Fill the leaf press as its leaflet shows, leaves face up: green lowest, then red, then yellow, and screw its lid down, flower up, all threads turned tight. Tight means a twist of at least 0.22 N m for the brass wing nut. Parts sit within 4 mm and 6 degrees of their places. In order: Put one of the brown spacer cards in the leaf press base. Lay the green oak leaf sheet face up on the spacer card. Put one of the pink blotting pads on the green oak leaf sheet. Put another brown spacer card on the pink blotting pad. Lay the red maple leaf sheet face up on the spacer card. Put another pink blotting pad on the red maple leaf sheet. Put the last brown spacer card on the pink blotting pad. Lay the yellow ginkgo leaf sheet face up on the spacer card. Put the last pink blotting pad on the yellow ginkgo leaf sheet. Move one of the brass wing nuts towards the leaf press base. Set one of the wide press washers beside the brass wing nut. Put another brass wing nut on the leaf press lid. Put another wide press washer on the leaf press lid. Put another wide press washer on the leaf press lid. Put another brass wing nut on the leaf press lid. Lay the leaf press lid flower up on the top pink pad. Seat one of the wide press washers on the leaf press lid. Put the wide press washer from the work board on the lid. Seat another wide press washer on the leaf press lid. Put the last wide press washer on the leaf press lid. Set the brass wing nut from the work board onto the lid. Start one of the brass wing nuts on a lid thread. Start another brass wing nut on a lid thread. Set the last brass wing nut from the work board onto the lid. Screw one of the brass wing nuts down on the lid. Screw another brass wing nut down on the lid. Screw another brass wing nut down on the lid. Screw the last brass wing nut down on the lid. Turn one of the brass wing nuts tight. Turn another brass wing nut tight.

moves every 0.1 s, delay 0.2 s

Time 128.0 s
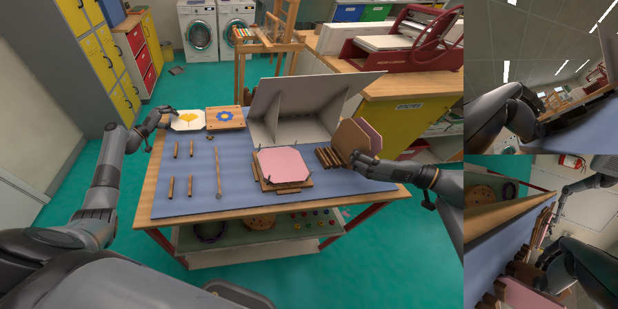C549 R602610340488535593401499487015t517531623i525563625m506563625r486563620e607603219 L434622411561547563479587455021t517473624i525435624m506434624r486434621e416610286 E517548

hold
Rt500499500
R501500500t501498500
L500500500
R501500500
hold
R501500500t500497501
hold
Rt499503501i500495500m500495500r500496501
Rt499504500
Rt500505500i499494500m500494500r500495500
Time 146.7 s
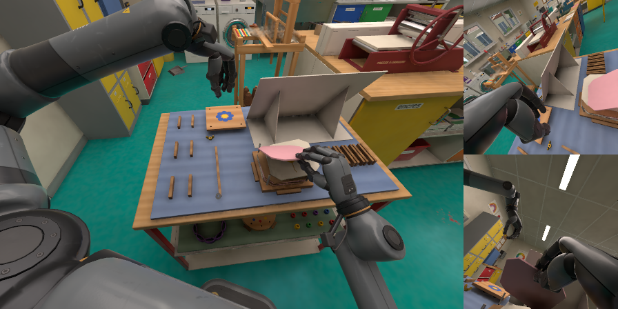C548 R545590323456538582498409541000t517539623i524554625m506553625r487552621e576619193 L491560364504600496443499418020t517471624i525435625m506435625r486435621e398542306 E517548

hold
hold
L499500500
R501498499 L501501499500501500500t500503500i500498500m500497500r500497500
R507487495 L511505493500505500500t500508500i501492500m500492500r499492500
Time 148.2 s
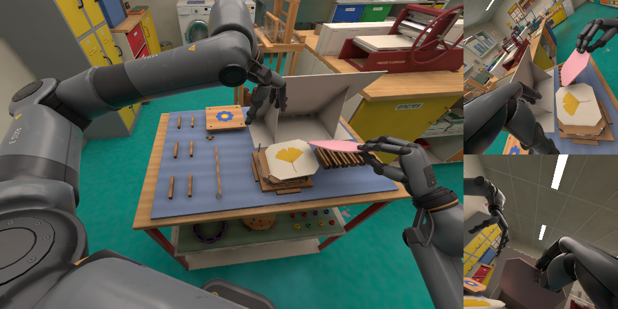C548 R584581323456538581497409542000t517539623i524554625m506553624r487551621e591611193 L523572349499600500418499443096t517511622i529396624m506394625r482397621e416549320 E517548

R537499502 L540527494500516499500
R521499501 L539527495500516499500
L539526495500516499500
L533523496500514500500
L526518497500511500500
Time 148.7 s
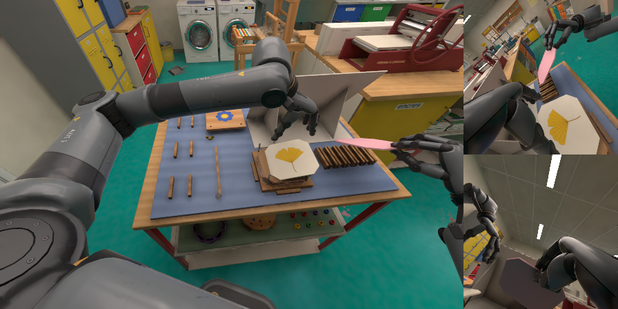C548 R603581324456538581497409542000t517539623i524554625m506553624r487551621e598608198 L545587346499600500404499472096t517513622i529398625m506393625r482393621e433557326 E517548

L516511498500506499500
L506505499500503499500
hold
hold
hold
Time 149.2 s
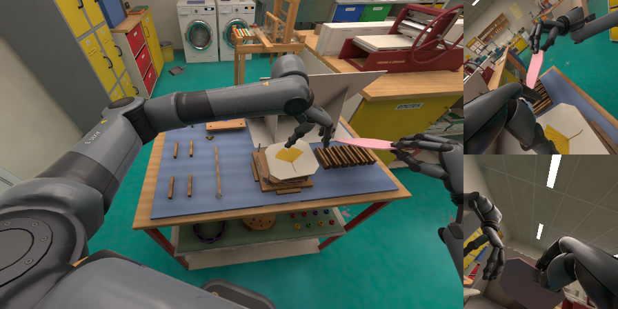C548 R603581324456539581497409542000t517539623i524554625m506553624r487551621e598608198 L554594344499600500401499486096t517513622i529398625m506393625r482393621e445561327 E517548

Rt506534482m500493496
hold
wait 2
L500512498500499500500e496503499
L500525497500498500500e496509498
L499528498500498499500e495513497
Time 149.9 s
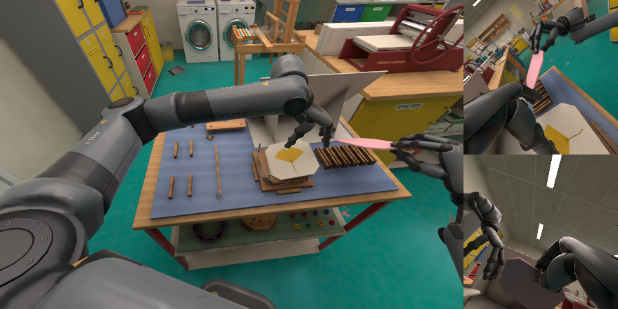C548 R603581324456539581497409542000t517539623i524554625m506553624r487551621e598608198 L555594344499600500401499486096t517513622i529398625m506393625r482393621e444561327 E517548

L499525498
L498518498500499500500
L497512498
L494506498
L492503498
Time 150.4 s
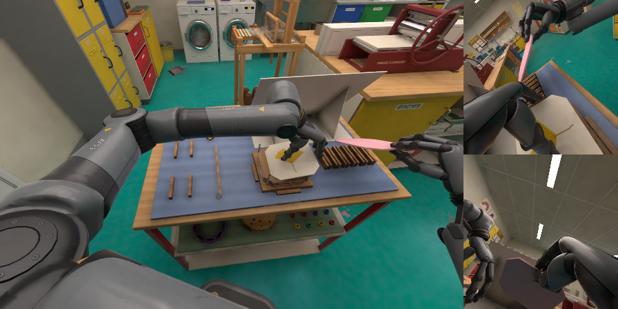C549 R603581324456539581497409542000t517539623i524554625m506553624r487551621e598608198 L554607343499600500401499483096t517513622i529398625m506393625r482393621e443567326 E517548

L492501499500498500500
L494501499
L494501498500498500500
L494502498500498500500
L494502498500498500500
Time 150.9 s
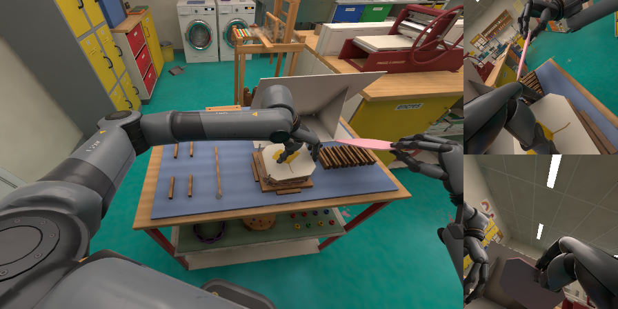C548 R603581324456539581497409542000t517539623i524554625m506553624r487551621e598608198 L550609342499600500402499481096t517513622i529398625m506393625r482393621e439568325 E517548

L494501499500498500500
L496500499
hold
hold
hold
